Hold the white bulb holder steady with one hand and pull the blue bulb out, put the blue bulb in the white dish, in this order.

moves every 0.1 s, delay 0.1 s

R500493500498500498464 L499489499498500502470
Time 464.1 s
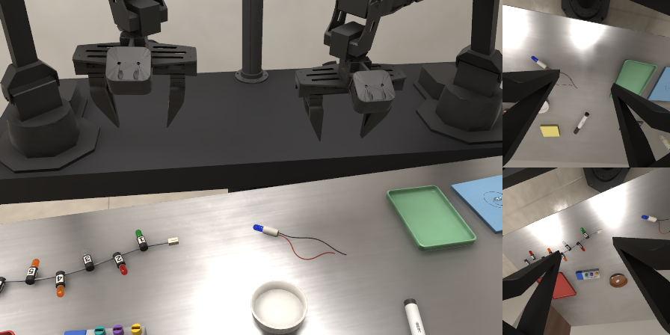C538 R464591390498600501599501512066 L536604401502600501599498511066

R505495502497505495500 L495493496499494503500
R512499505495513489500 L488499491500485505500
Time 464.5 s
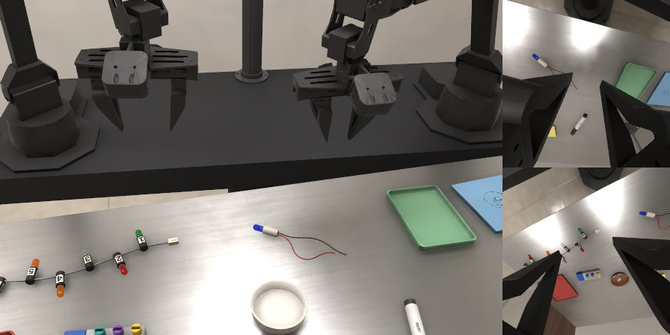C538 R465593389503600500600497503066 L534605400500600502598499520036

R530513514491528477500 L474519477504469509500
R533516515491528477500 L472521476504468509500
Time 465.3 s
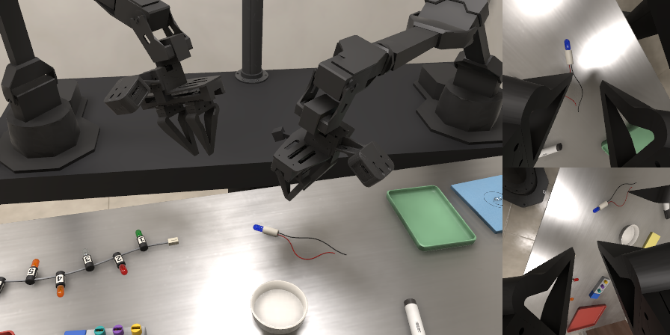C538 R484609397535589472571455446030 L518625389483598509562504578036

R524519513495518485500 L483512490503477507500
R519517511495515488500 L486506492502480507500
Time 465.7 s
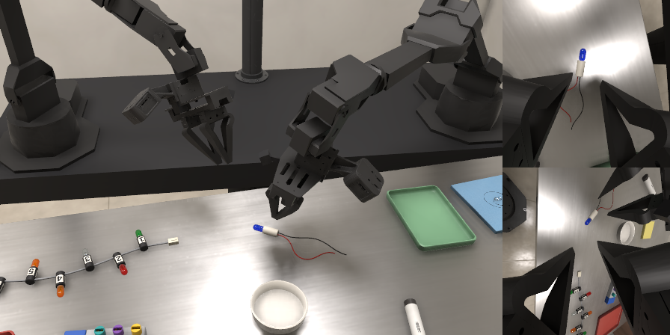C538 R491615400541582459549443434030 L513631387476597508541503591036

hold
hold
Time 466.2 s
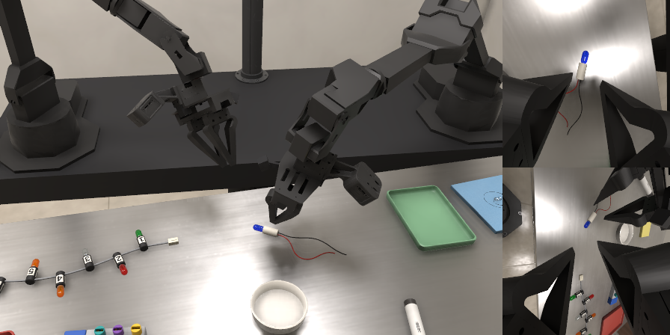C538 R492617401542580457546440434030 L512632387474596508537502593036

L491505494500499503500
L488511493
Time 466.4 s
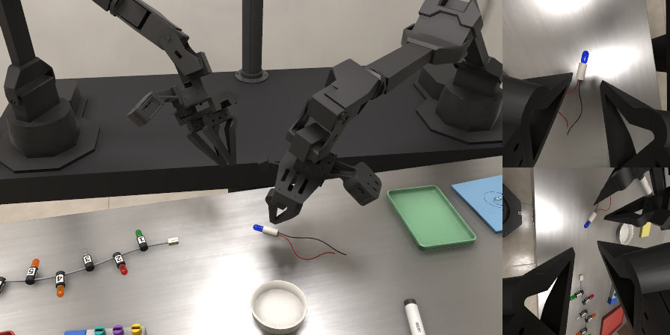C538 R492617401542580457546440434030 L512634386475596508536502593036

L487510494500499503500
L488505496
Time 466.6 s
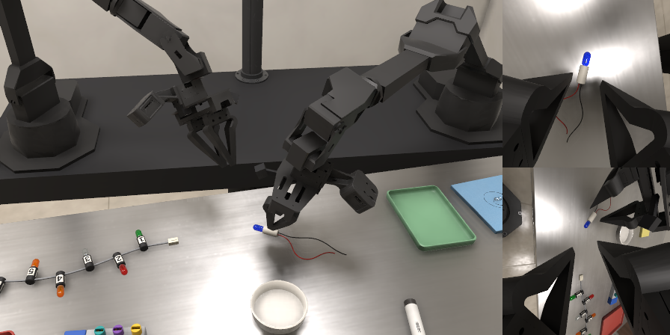C538 R492617401542580457546440434030 L511637386474596509536501593036

L489499498499500503500
L490494499
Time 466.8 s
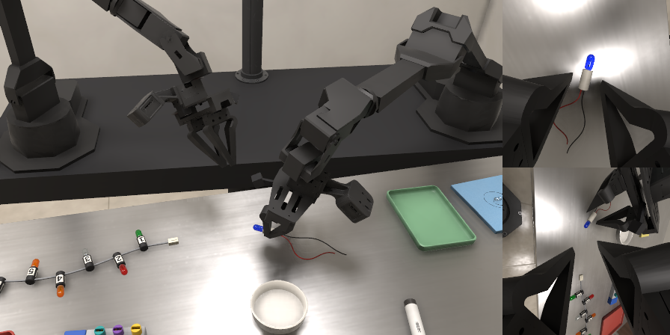C538 R492617401542580457546440434030 L510640385474596509536500593036

hold
hold
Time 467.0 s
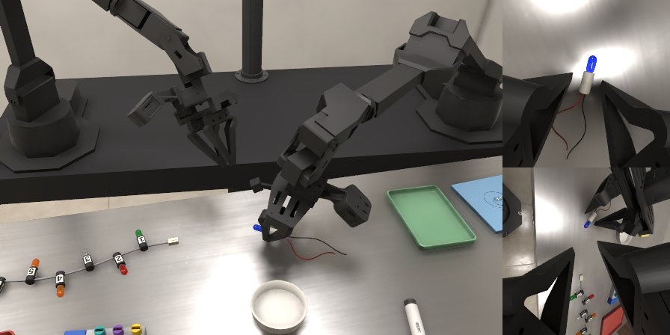C538 R492617401542580457546440434030 L510641385474596510536500593036

hold
hold
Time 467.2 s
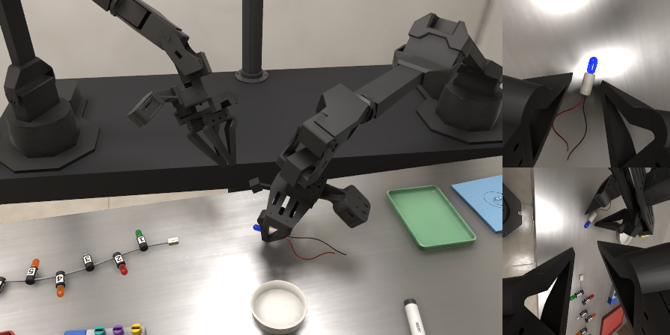C538 R492617401542580457546440434030 L509641385474596510536500593036

L493489500499500502464
hold
hold
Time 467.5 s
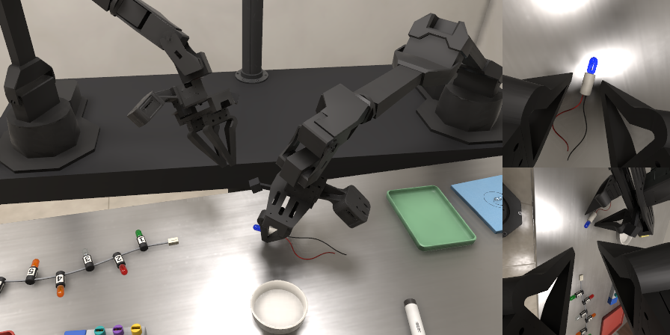C538 R492617401542580457546440434030 L509641385474596510536500593021

L494489500
hold
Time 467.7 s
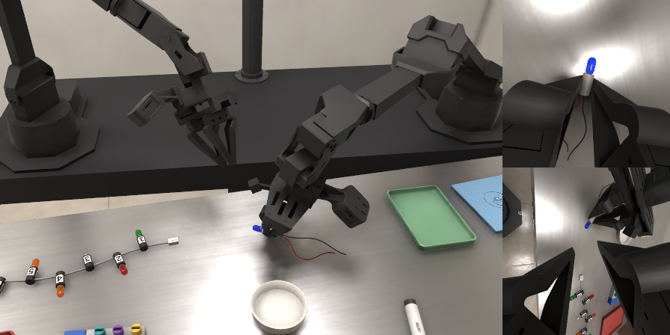C538 R492617401542580457546440434030 L509641385474596510536500593012

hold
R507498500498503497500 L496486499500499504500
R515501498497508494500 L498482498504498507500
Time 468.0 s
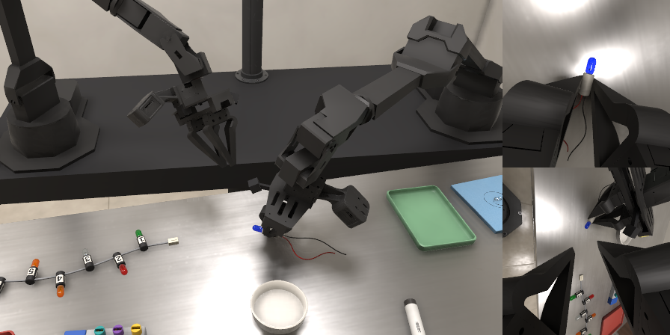C538 R492617401542580457546440434030 L509641385474596510536500593012

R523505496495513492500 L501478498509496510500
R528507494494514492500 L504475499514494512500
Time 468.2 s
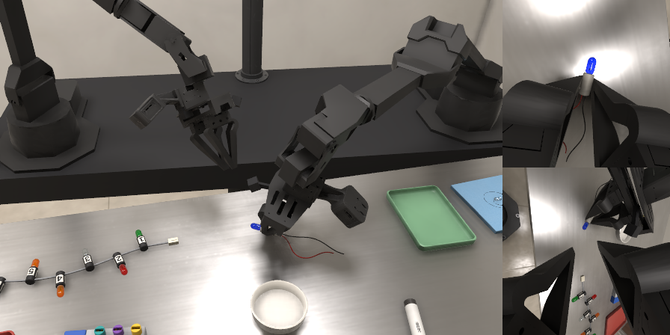C538 R493618400540579453539439431030 L508641386471595513535498594012

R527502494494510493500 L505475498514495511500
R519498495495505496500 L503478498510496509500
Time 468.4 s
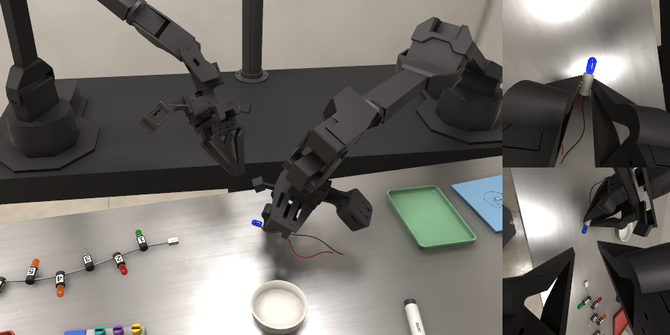C538 R497621400539576448530436429030 L509639386466592520533492594013

hold
R508491498
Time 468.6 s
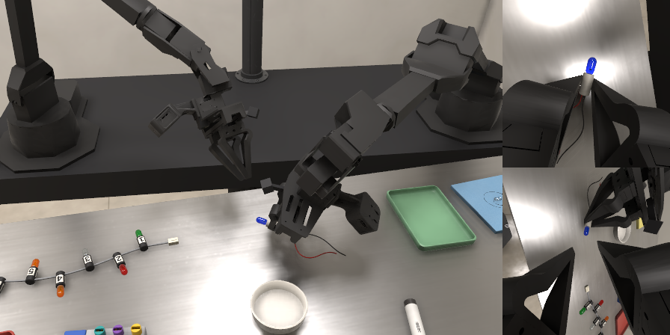C538 R499622399538575446528435429030 L511638386462589525531486594012

hold
L497487499
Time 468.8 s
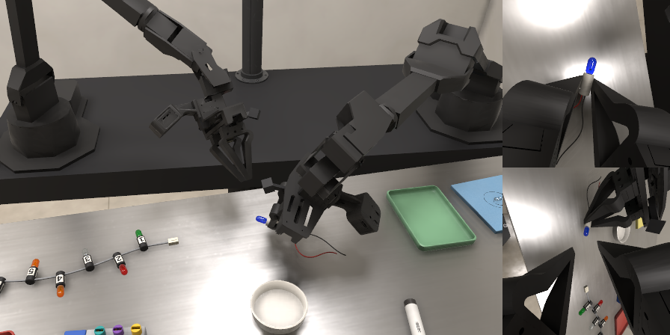C538 R499622399537575445528434430030 L510637386461589526531486594012

R509488496501500495500 L499485499503498504500
R512484489505501491500 L501481500510494506500
R516483481509502488500 L505479501518490508500
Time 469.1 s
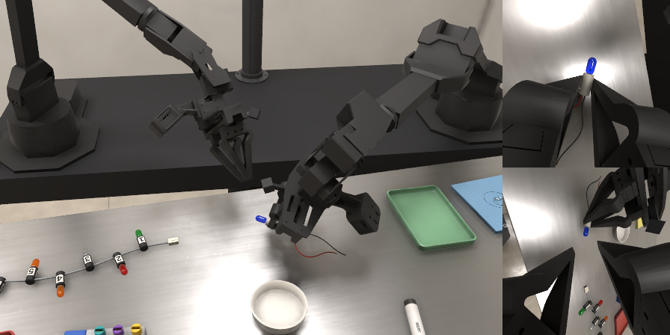C538 R499622399538575446527435429030 L510637387460588528531484594012

R517484474512503487500 L508479501523488510500
R517487474513504487500 L509479500523488510500
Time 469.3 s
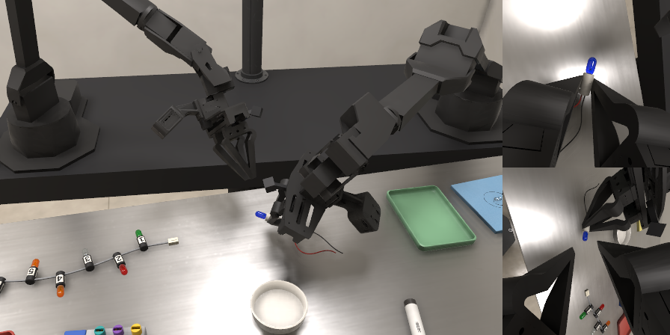C538 R501621398541575449525437427030 L510636388458584533528477593012

R516490479512504488500 L507482502522489509500
R514491486509503490500 L504483503517492507500
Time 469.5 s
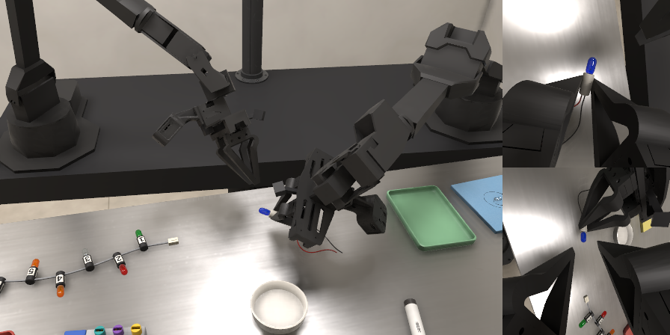C538 R503621394544577454521441422030 L512634388451577540523467591012

R511491491
R508490494502501495500 L499488502505498504500
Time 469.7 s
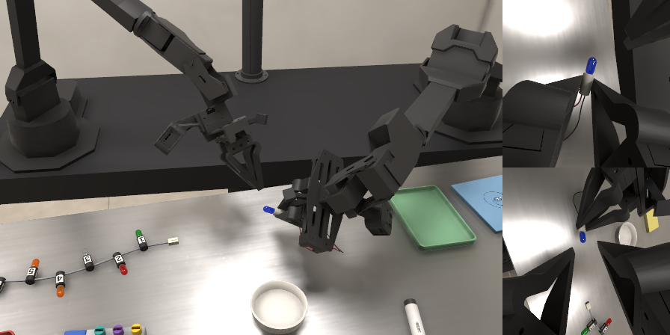C538 R504621391547578458517445418030 L513632388446571546519457588012

hold
hold
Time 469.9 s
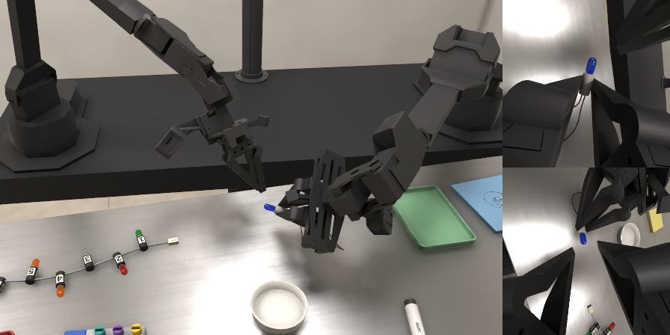C538 R505621391548578460516447417030 L513632389444568548519454587012

L500491498
hold
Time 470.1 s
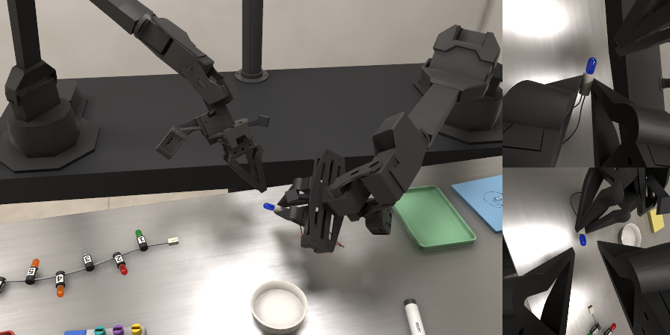C538 R505621391548578460515448416030 L513632389444567548519454587012

hold
R503496493498501496500
R502503492
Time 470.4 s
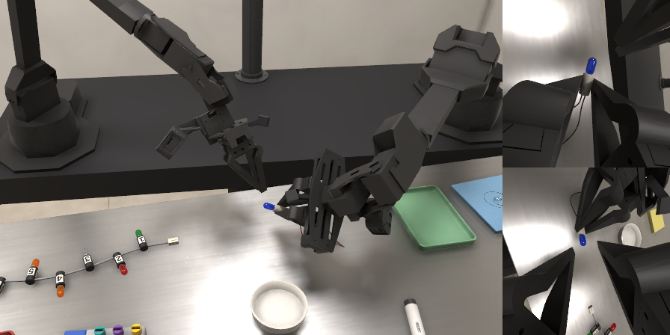C538 R505621391548578460515447416030 L513632389444567548519454587012

R504508489498502495500
R507510488
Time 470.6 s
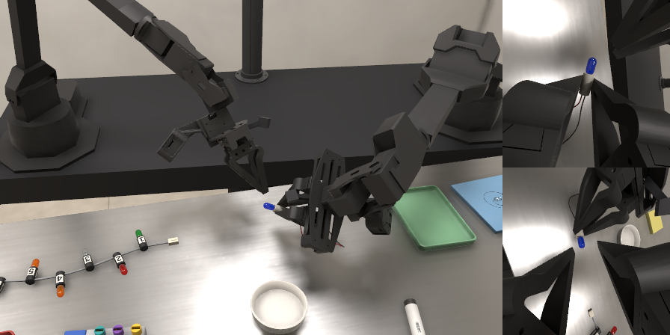C538 R506622390549577459514447417030 L513632389444567548519454587012

R509509488499501497500
R510506489
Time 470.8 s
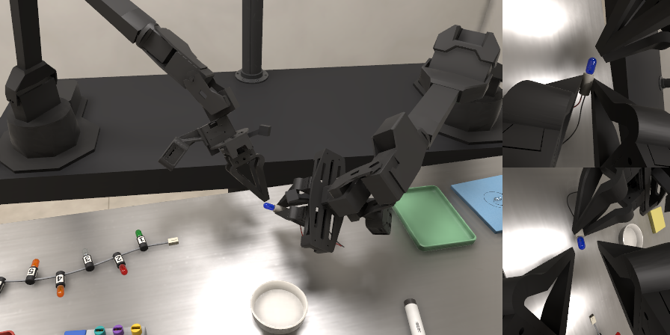C538 R506626389549577459513447416030 L513632389444567548519454587012

R510500489
R509495490498501496500
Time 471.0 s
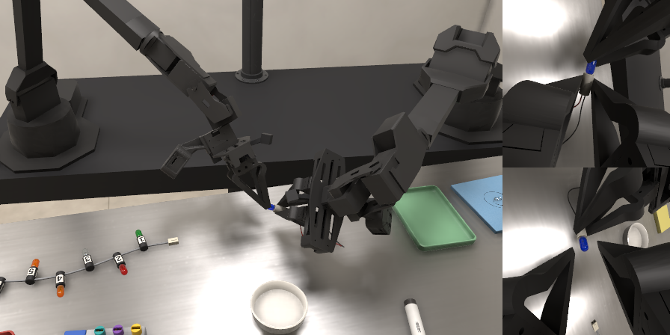C538 R507628388549577459513447416030 L513632389444567548519454587012

hold
hold
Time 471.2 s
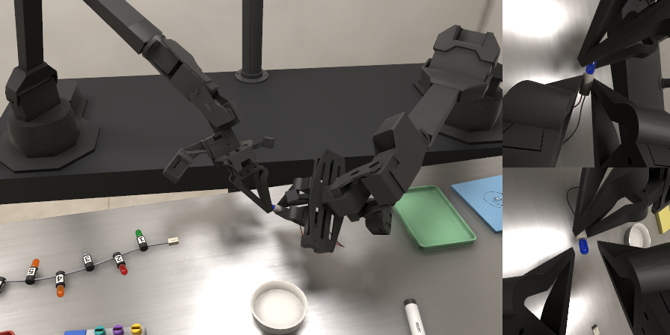C538 R508629388550576459512447416030 L513632389444567548519454587012

hold
R505489494499501497500
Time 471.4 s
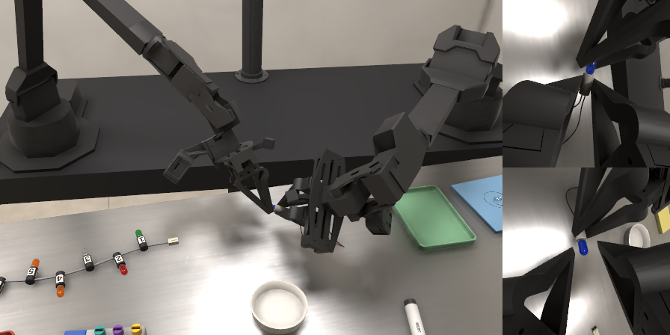C538 R508629388550576459512446416030 L513632389444567548519454587012

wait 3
R504489494499501497470
hold
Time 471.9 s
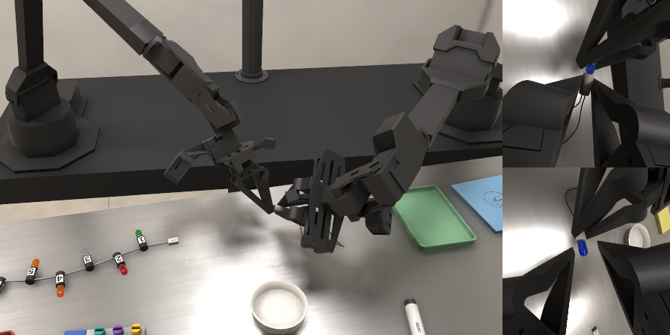C538 R508629388550576459512447416030 L513632389444567548519454587012

hold
hold
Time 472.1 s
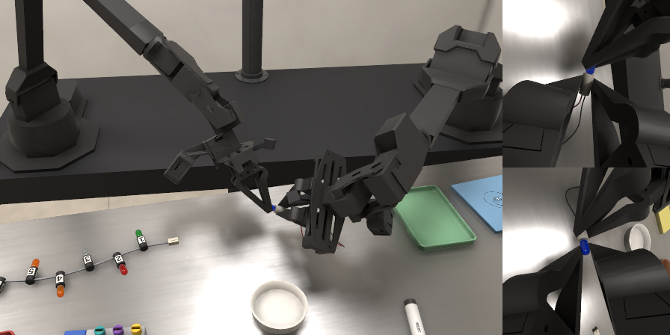C538 R508629388550576459512447416009 L513632389444567548519454587012

R503488494498500497500 L499490499
R498483494497500496500 L500486499498500502500
R492479495496500495500 L502481499497500503500
R486476496 L504479499496500503500
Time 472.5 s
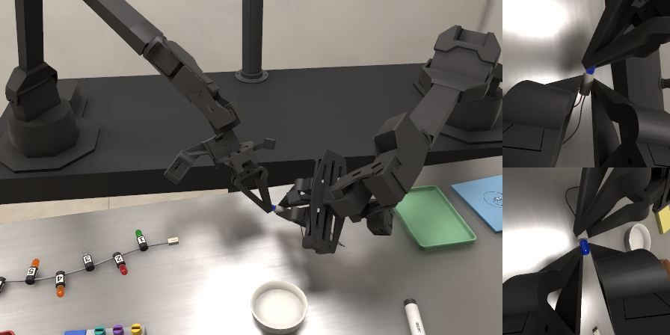C538 R508629388550576459512447416008 L513632389444567548519453586012

R482473495 L508476497495500503500
R480475492 L511480493
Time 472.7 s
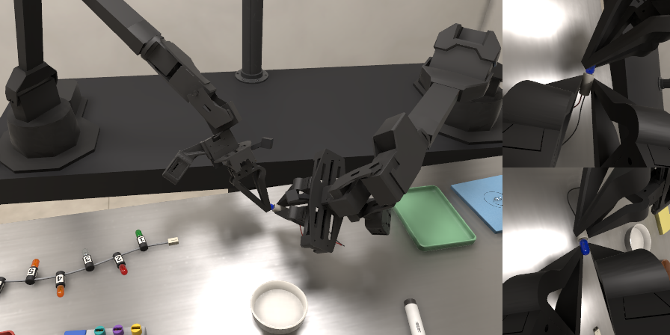C538 R507629389551575459513446417008 L512631390443566549520454586012

R478478490 L514485491
R482481491 L511484491
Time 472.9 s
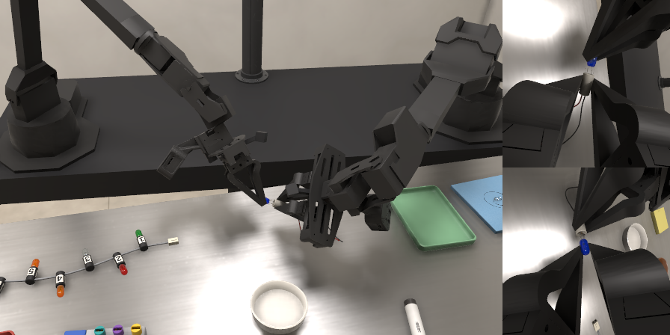C538 R505627389552575458512445417008 L513631391444567548520454587012

R488482496 L506480495
L502478497495500503500
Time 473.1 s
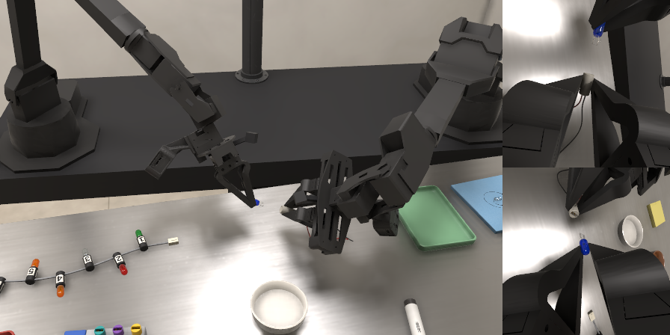C538 R501626387551575457511445417008 L516633389444567548519454587012

hold
hold
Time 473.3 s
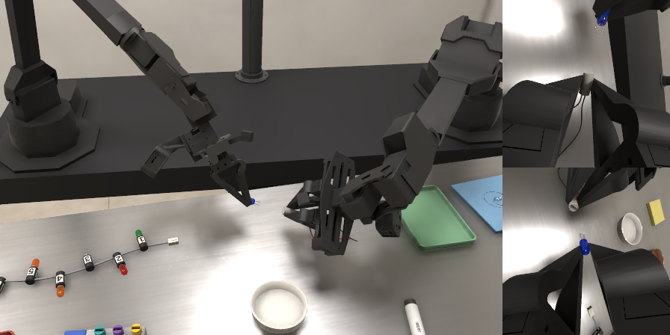C538 R500626388551575457511445417008 L517633389444567548519454587012

hold
R496483479498500496500 L492486497489503500500
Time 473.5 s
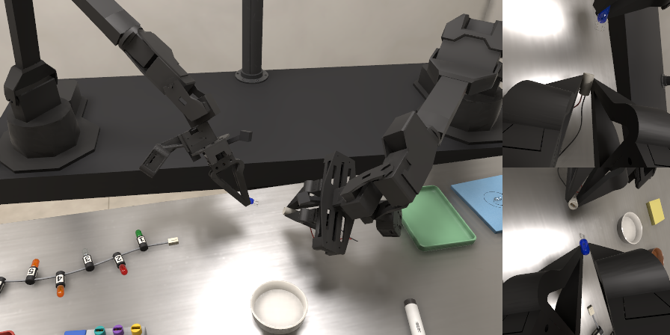C538 R499626388551575457511445417008 L517633389444568548519454587012

R493480460 L485494497482507496500
R492479438500502495500 L478498496475510493500
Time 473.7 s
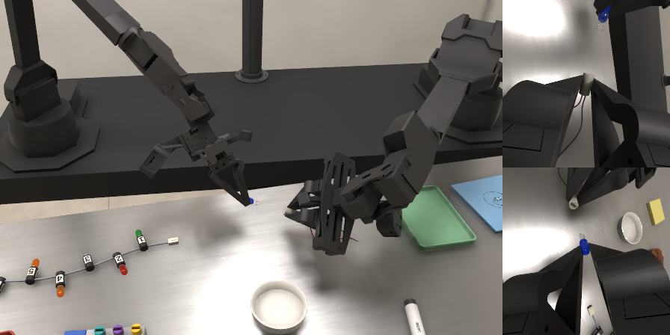C538 R499626387551575458513445417008 L517633389444569547518455587012

R495481424501504495500 L475500496472512492500
R498485423503504496500 L478504496472513491500
